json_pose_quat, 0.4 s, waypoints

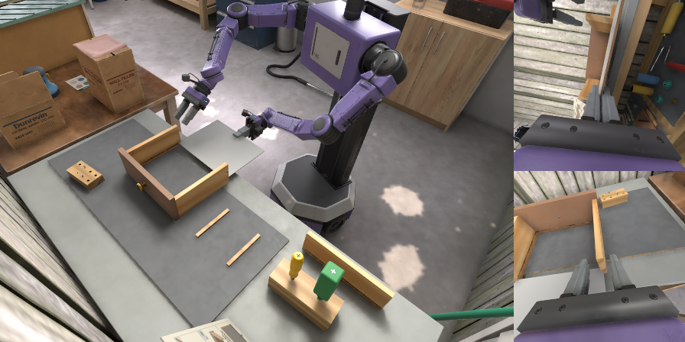R 713 -106 881, 78 26 -57, 31 -95 -1, 39. L 519 -17 783, 95 30 7, 7 3 -100, 7. Base. Camera 947 845 1624, -36 -57 -74, -87 49 4
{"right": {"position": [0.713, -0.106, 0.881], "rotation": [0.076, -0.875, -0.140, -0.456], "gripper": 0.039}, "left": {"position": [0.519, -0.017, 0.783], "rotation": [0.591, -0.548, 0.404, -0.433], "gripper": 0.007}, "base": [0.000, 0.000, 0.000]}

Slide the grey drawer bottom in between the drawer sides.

{"right": {"position": [0.770, -0.087, 0.849], "rotation": [0.070, -0.878, -0.128, -0.456]}, "left": {"position": [0.525, -0.013, 0.783], "rotation": [0.590, -0.545, 0.407, -0.436], "gripper": 0.000}}
